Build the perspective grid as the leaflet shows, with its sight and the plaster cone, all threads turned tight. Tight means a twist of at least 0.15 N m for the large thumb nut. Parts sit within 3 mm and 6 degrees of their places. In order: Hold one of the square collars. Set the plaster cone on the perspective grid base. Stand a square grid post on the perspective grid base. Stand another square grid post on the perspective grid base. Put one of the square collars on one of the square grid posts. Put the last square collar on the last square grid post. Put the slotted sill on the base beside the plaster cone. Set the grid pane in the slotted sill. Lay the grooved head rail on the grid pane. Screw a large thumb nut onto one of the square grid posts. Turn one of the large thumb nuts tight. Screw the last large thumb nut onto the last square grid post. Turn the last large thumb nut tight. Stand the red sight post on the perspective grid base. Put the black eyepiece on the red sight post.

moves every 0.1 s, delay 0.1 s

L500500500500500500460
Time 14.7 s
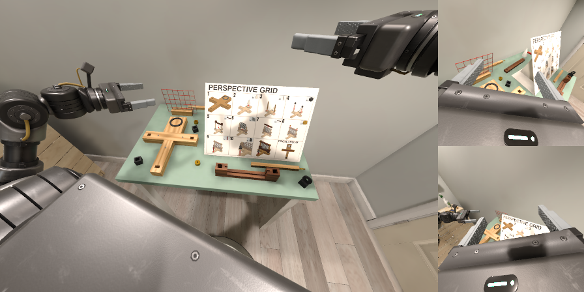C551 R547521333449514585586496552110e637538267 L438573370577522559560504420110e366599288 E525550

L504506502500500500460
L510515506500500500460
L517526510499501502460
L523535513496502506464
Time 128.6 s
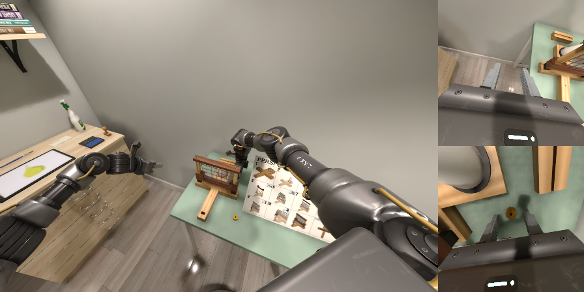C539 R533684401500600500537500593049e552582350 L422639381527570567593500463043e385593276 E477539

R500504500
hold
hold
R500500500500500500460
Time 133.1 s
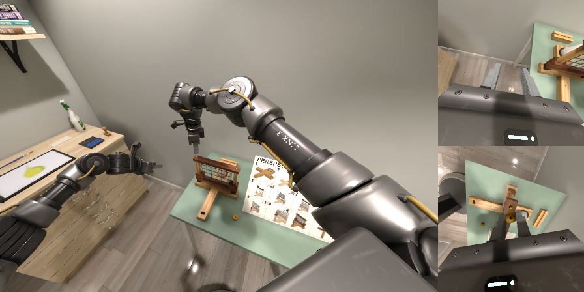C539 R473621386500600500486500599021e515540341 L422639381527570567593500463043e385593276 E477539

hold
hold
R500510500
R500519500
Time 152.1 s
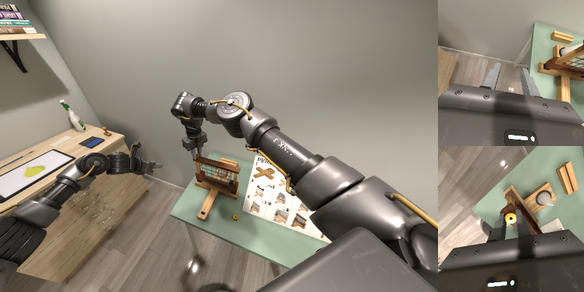C539 R473631387500600500580500561021e515549342 L422639381527570567593500463043e385593276 E477539

R500500500501557499500e499499500
R500500500501557499500e499499500
R501500500501557499500e499500499
R501500500500556500500e500500499
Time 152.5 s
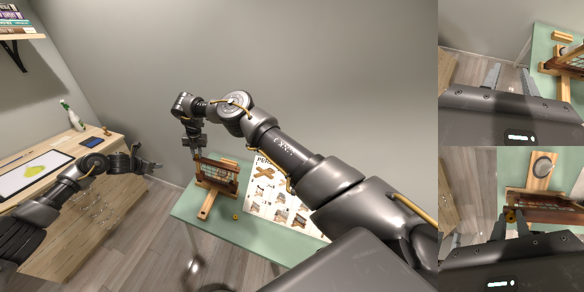C539 R473631387500600500599500484021e515549342 L422639381527570567593500463043e385593276 E477539

R501500500500556500500e499500498
R501500500500557500500e499501499
R500500499500556499500e497499499
R500500499500557499500e498499500
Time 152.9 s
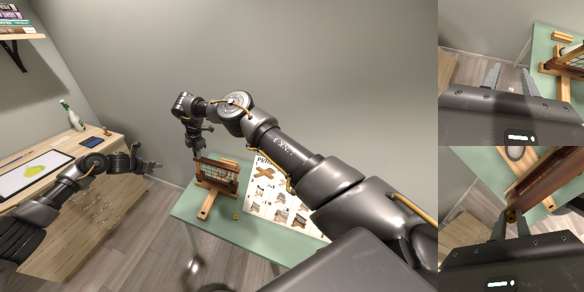C539 R473631387500600500557500418021e515549342 L422639381527570567593500463043e385593276 E477539

R500500499500557499500e498501500
R501500500500557500500e499503499
R501500500500556500500e499502499
R501500500500556500500e501499501
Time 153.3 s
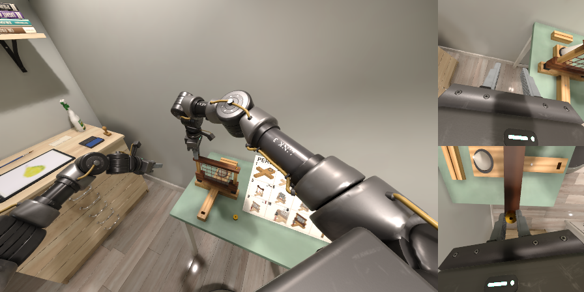C539 R473631387500600500479500402021e515549342 L422639381527570567593500463043e385593276 E477539

R500500499501557499500e500498501
R500500499500556499500e498500500
R500500500500557500500e498502498
R501500500500556500500
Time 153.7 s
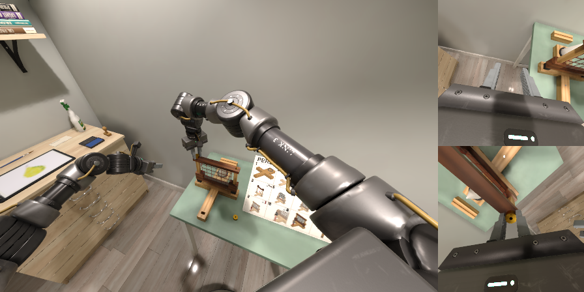C539 R473631387500600500415500448021e515548342 L422639381527570567593500463043e385593276 E477539

R501500500500556500500
R501500500500553500500e495509497
R500500500500534499500
R500500499
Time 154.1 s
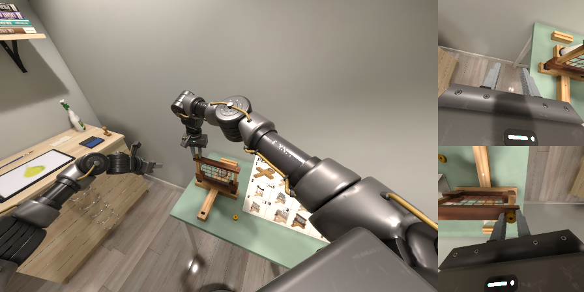C539 R473631387500600500402500521021e513552342 L422639381527570567593500463043e385593276 E477539

hold
R501500500500500500500
hold
hold
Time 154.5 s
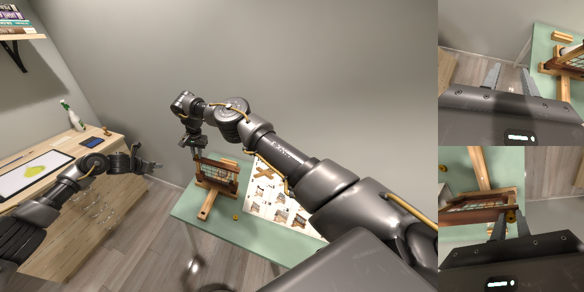C539 R473631387500600500403500525021e512553341 L422640381527570567593500463043e385593276 E477539

hold
R501500499500500499510
hold
hold
hold
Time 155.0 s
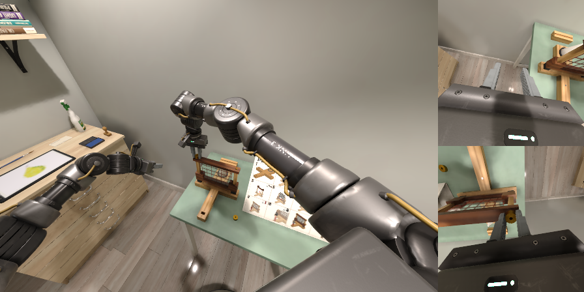C539 R473631387500600500403500525028e513553341 L422640381527570567593500463043e385593276 E477539

hold
hold
R499499500500496500500
R500499500500488500500
R500499500500474500500
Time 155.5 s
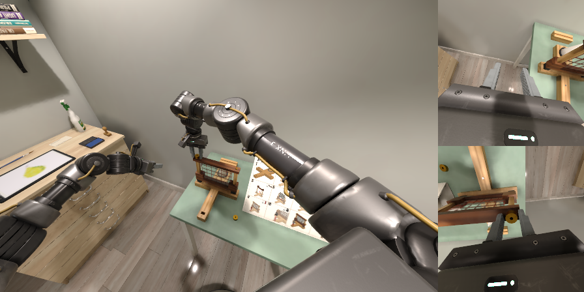C539 R473631387501600500403501524031e512553341 L422640381527570567593500463043e385593276 E477539

R500500500500458500500
R500500500500448500500
R501500499500445500500e508486502
R500500500500443500500
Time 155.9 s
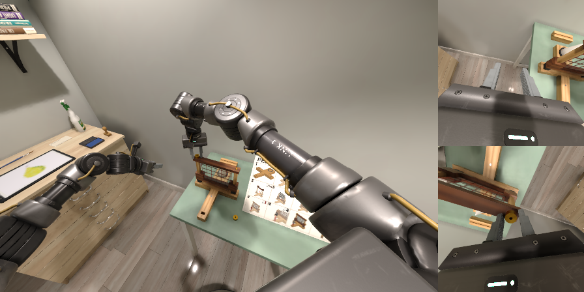C539 R473631387501600500404501471031e514550342 L422640381527570567593500463043e385593276 E477539

R500500499499444500500
R500499500499444500500e501494500
R500499500500444500500e501497500
R500500500500443500500
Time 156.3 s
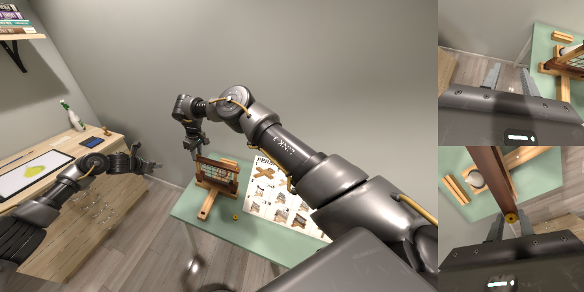C539 R473631387501600500455500411031e515545342 L422639381527570567593500463043e385593276 E477539

R500500500500444500500e501497500
R500500500500444500500e500501500
R500500499499444500500e499503500
R500500500499444500500e499502500
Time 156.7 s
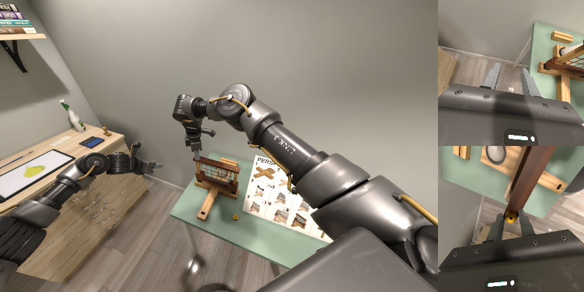C539 R473631387500600500535500406031e516544342 L422639381527570567593500463043e385593276 E477539

R500500500500443500500e499500499
R500500500500443500500e500500500
R501500500500443500500e500501500
R500500500500444500500e500500500
